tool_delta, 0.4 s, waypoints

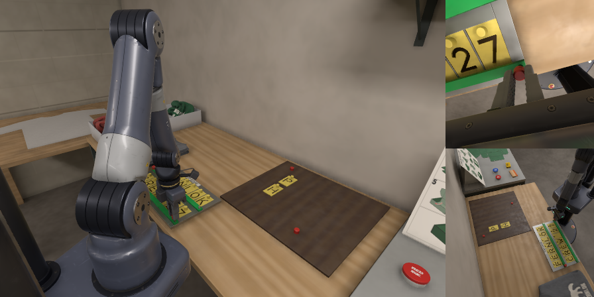R -173 572 654, 0 100 0, 64 0 -77, 17. Base. Camera 625, -1 45 89, 100 1 0

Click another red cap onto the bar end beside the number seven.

R500501504500500500491 B500500500
